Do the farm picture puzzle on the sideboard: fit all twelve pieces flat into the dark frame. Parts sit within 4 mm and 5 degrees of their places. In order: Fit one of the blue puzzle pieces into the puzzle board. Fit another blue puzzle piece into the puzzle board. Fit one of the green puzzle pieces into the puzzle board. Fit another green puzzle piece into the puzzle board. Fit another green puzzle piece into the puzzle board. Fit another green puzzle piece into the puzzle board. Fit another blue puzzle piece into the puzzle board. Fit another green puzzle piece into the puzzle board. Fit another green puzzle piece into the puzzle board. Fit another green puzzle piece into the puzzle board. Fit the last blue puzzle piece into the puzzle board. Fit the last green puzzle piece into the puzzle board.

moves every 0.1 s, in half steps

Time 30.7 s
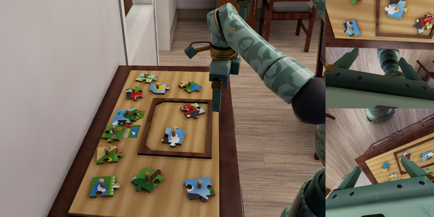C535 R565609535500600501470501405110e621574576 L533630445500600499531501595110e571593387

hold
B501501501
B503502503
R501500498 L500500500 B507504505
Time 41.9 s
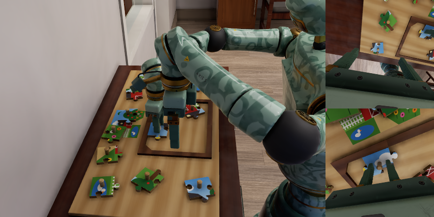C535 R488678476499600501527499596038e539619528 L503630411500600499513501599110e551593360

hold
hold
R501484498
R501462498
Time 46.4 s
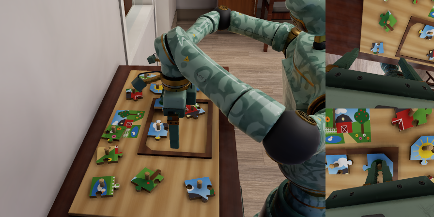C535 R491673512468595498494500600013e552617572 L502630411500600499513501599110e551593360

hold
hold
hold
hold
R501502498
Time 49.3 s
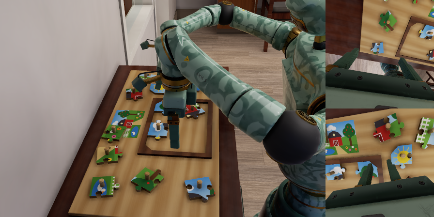C535 R485665529473596500502501600038e555613576 L503630411500600499513501599110e551593360

R463496612499516487500
R462500613499516487500
R462502613501516488500
R462510609500514490500
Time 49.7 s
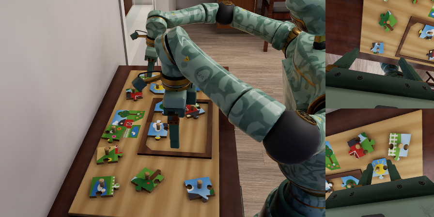C535 R477665553483598502513501599038e556613576 L503630411500600499513501599110e551593360

R465518598500514490500
R473524577500510493500
R482524551501508496500
R492514524
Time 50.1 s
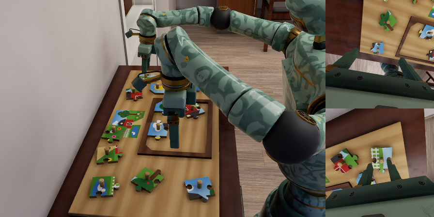C535 R472670567488599502520501598038e552616572 L503630411500600499513501599110e551593360

R498506506
hold
hold
R500498500
hold
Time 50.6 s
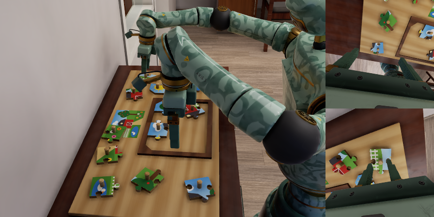C535 R472670568488599502520500598038e551617571 L503630411500600499513501599110e551593360

R500508500
R499524502
R498534503
R499534502
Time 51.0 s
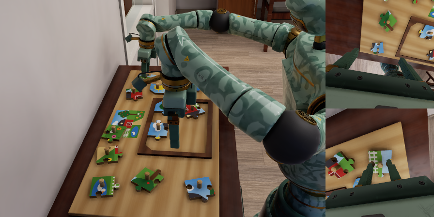C535 R472676568488599502520500598038e551619571 L503630411500600499513501599110e551593360

R502522501
hold
hold
R501498498500500500462
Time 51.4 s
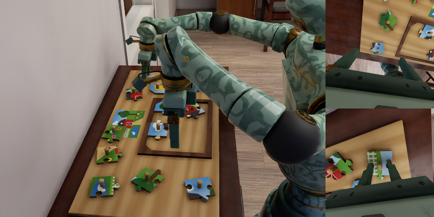C535 R472678568488599502520500598038e551621572 L503630411500600499513501599110e551593360

hold
hold
hold
hold
R500484500
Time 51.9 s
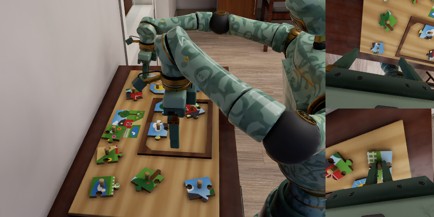C535 R472678568488599502520500598013e551621572 L503630411500600499513501599110e551593360

R500462500
R505446486500494500500
R512446467500484500500
R519458440500470500500
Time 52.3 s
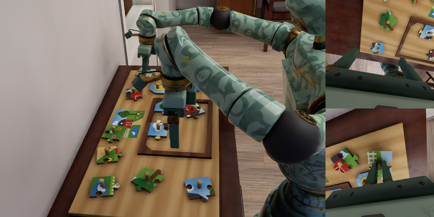C535 R472668565487599502515500599013e552616571 L503630411500600499513501599110e551593360

R526474410500458500500
R531486389500450500500
R533494380500444500500
R534498376498442499500
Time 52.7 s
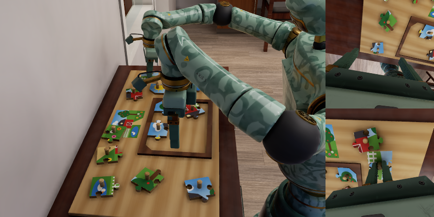C535 R478665543487599498480499598013e553612572 L503630411500600499513501599110e551593360

R535500374498442499500
R535500374500442500500
R534498376500442500500
R535498377498442499500
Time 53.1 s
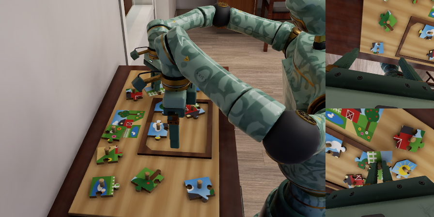C535 R485665517490599493442499581013e549611565 L503630411500600499513501599110e551593360

R535498377498442499500
R535500377500442500500
R533498378500442500500
R533498378498442499500
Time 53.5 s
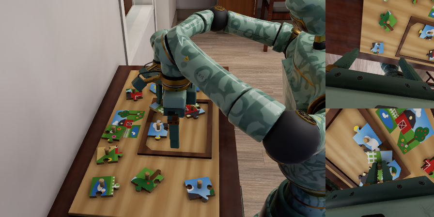C535 R492665491494599490413500549013e543610551 L503630411500600499513501599110e551593360

R534498379497442500500
R535500382499444502500
R533500388499446502500
R527504406500456500500
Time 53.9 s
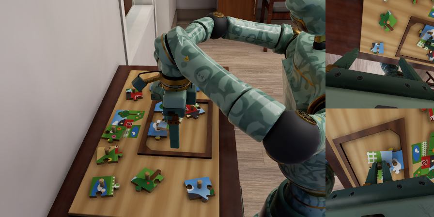C535 R499665466499599488400500510013e540610533 L503630411500600499513501599110e551593360

R521514431500468500500
R512528459497482500500
R505542484497492500500
R501538498
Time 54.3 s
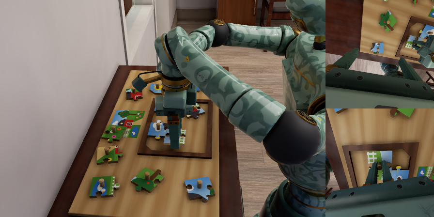C535 R502671456501599488400500494013e540613524 L503630411500600499513501599110e551593360

R500520503
hold
hold
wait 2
R502502501
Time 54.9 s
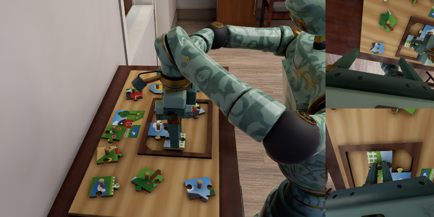C535 R502674456501599487400500494013e539615525 L503630411500600499513501599110e551593360

R503506500501500498500
R503508500
R503506500
R502506501
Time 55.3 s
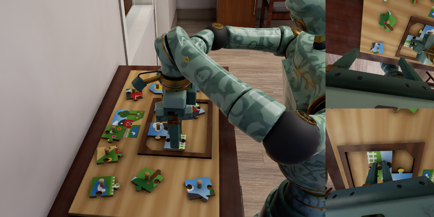C535 R502675456502599488400501494013e539616524 L503630411500600499513501599110e551593360

R502506501
R502506501
R500506500
R500506500
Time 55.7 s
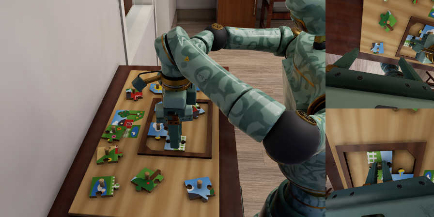C535 R502677456501599488400501494013e539617524 L503630411500600499513501599110e551593360

R503506500
R503506500
hold
hold
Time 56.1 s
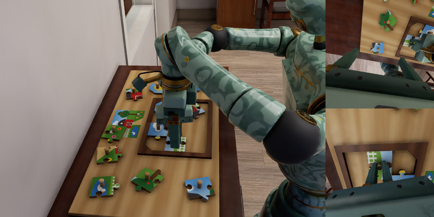C535 R502678456502599488400501494013e539617524 L503629411500600499513501599110e551593360

R500500500500500500525
hold
hold
hold
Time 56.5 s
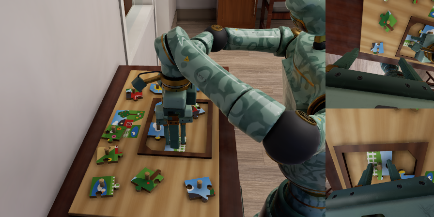C535 R502678456502599488400501494038e539617524 L503630411500600499513501599110e551593360

R502486501
R502464501
R505448511
R513446529502498501500
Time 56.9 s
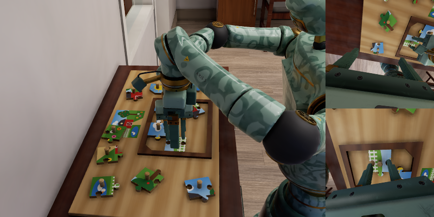C535 R502672457501599488400501494038e540614525 L503630411500600499513501599110e551593360

R523456559504498501500
R531472590507496500500
R537486612509494501500
R542496622510494500500
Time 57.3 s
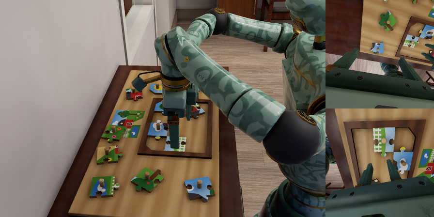C535 R508665473500600492400499491038e542607542 L503630411500600499513500599110e551593360

R543504623510494500500
R543512618510494500500e536500603
R537520602508496499500
R528528577506498499500
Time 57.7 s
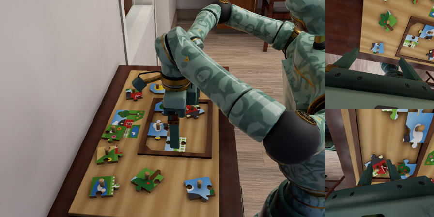C535 R516667497500600498401499487038e549606563 L503630411500600499513501599110e551593360

R516524546506498499500
R507512520
hold
hold
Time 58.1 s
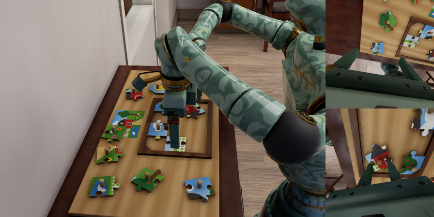C535 R518670503500600500401500486038e551607568 L503630411500600499513501599110e551593360

hold
R502514501
R502530501
R502534501
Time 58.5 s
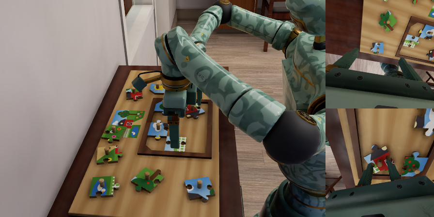C535 R518675504500600500401500486038e551609568 L503630411500600499513501599110e551593360

R500530500
R501518498
hold
hold
hold
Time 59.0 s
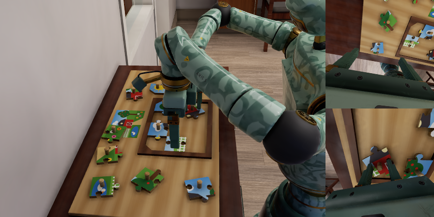C535 R518678503500600500401500486038e550611568 L503630411500600499513501599110e551593360

R502498501500500500462
hold
hold
hold
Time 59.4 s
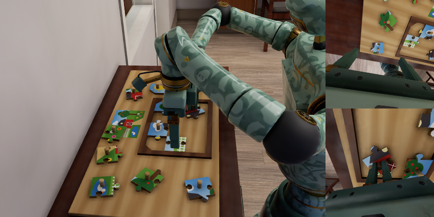C535 R519678504500600500401500486013e550611568 L503630411500600499513501599110e551593360

R500488500
R500464500
R501448496500508500500
R498446489500520500500
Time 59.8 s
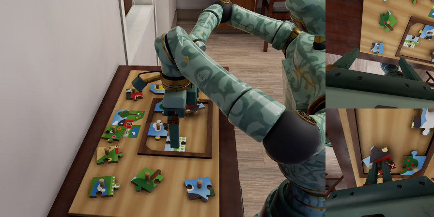C535 R518670503500600500400500490013e551608568 L503629411500600499513501599110e551593360

R491456479500540500500
R485472469500560500500
R482486464500576500500
R482496460502584501500
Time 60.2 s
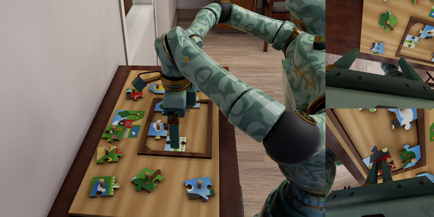C535 R515665497501600500407501536013e549606562 L503630411500600499513501599110e551593360

R481500459502586501500
R480500456499586502500
R479498457499586502500
R481500459500586500500
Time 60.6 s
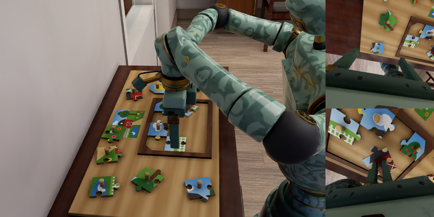C535 R510665488500600500446500584013e545608553 L503630411500600499513501599110e551593360

R481500459502588501500
R482500457502588501500
R482498460500584500500
R484498461499580502500
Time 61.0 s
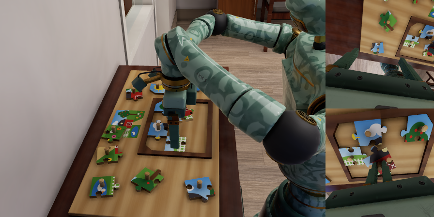C535 R506665479501600500505500600013e542610543 L503630411500600499513501599110e551593360

R485504467500570503500
R489514475502552501500
R493528485500532500500
R498540496
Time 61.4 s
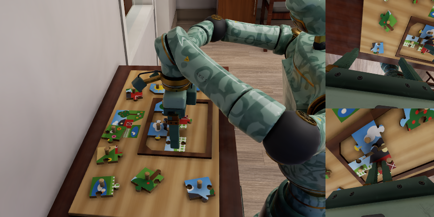C535 R504670474500600500538500592013e540613537 L503630411500600499513501599110e551593360

R500538500
R500522500
R503506500500500500500
hold
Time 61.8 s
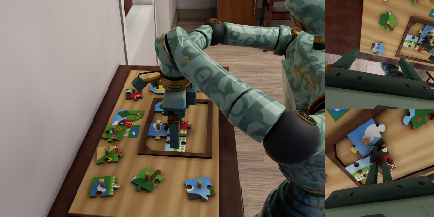C535 R504674474500600500538500592013e539617538 L503630411500600499513501599110e551593360

R502498501
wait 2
R500500500
R500504500499500502500
R500508500
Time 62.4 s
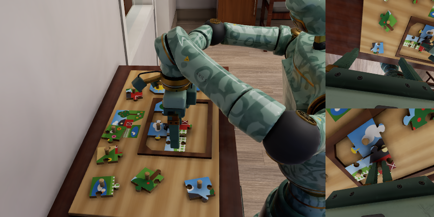C535 R504674474500600500538500592013e539617538 L503630411500600499513501599110e551593360

R500508500
R502506501
R502504501
R502506501
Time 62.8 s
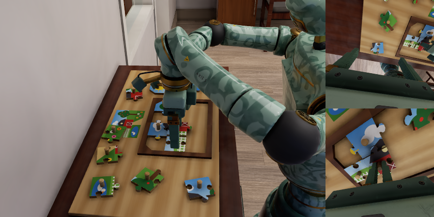C535 R504676474500600500538501592013e539618538 L503630411500600499513501599110e551593360

R500506500
R501508498
R503506500
R502504501499500502500
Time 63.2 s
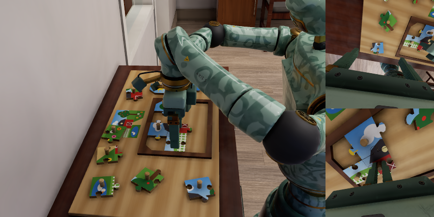C535 R504678474500600500538500592013e539619538 L503630411500600499513501599110e551593360

hold
hold
hold
R502502501500500500525
hold
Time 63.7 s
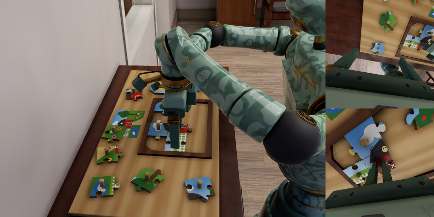C535 R504678474499600499538501592013e539619538 L503630411500600499513501599110e551593360

hold
hold
R501486498
R501464498
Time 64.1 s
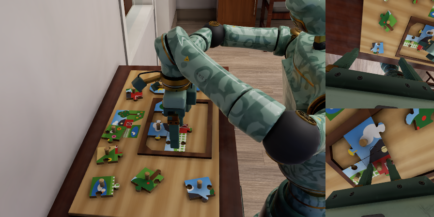C535 R504677474499600499538501592038e539619539 L503630411500600499513501599110e551593360

R494448508500498500500
R484446525502496501500
R467456552502492504500
R450470575502488507500
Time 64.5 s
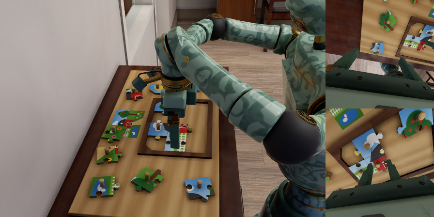C535 R500667480498600500535501594038e541612541 L503630411500600499513501599110e551593360

R437484593503484510500
R430492602505482511500
R430498605503484512500
R428498606503484512500
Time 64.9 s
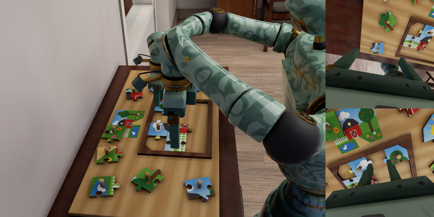C535 R486665500491600502524501597038e543611550 L503630411500600499513501599110e551593360

R428498606502482511500
R429498604502482511500
R430504602502484511500
R432510599503484512500
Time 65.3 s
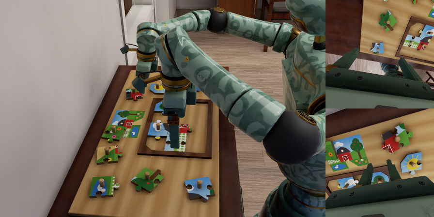C535 R471665523483599501511501599038e544613556 L503630411500600499513501599110e551593360

R443518585502486511500
R457524563501490508500
R476522537501494506500
R491510513
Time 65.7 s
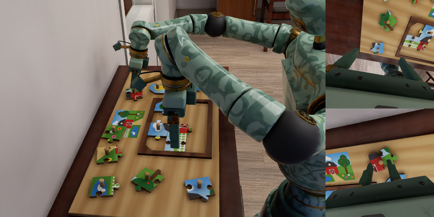C535 R461670537478598500503500600038e544617556 L502630411500600499513501599110e551593360

R499502502
hold
hold
hold
R498514499
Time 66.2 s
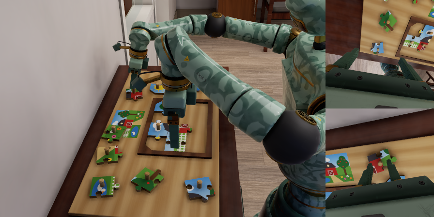C535 R461670537477597501503500600038e544618556 L503630411500600499513501599110e551593360

R498528499
R500534500
R502530501
R503518500
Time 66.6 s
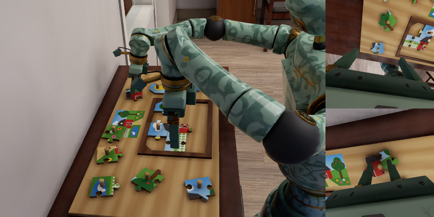C535 R461677537478597501503500600038e543621556 L502630411500600499513501599110e551593360

hold
hold
hold
R500498500500500500462
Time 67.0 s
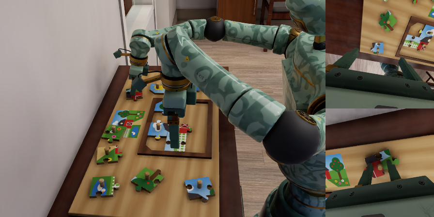C535 R461677537477597501503500600038e543622557 L503630411500600499513501599110e551593360

hold
hold
hold
R503486500
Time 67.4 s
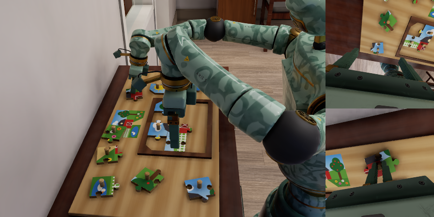C535 R461677537478597501503500600013e543622556 L503630411500600499513501599110e551593360

R503464500
R510448493
R524444478500504500500
R545456456500508500500
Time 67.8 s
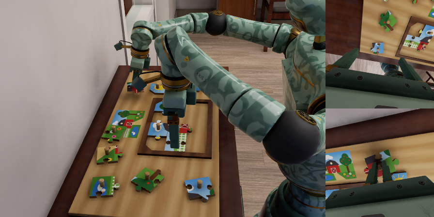C535 R464667534477597501505500600013e544616558 L503630411500600499513501599110e551593360

R567472435501510498500e518478530
R583486420501512498500e516484526
R589494412500514497500e511486515
R595498408498514499500e504490505
